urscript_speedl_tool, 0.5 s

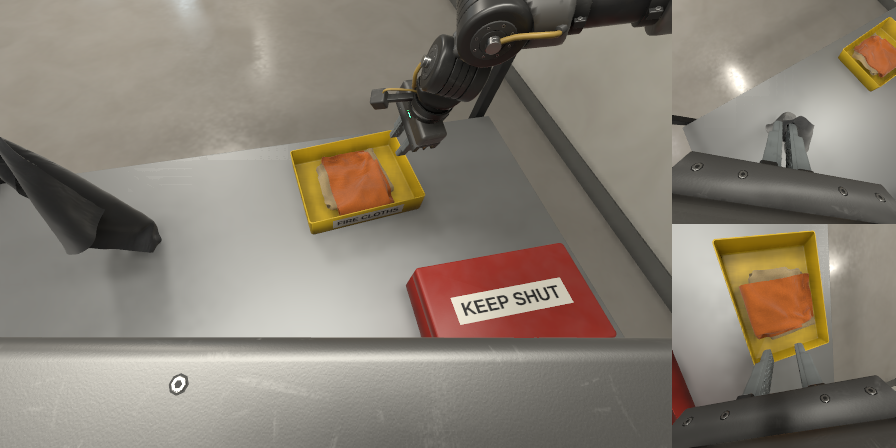R 129 461 447, -16 95 28, -26 -31 91, 31. L -487 302 294, 15 85 51, 84 16 -51, 7. Base. Head 0 61. Camera 672, 0 87 48, 100 0 0

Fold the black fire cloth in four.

speedl(in_tool([0.000, 0.000, 0.000, 0.00, 0.00, 0.00]), a=5) # right
rq_move(184) # right
speedl(in_tool([0.016, 0.066, 0.090, -0.25, 0.13, -0.18]), a=5) # left
rq_move(255) # left
set_base([0.000, 0.000, 0.000])
set_head([0.00, 0.00])
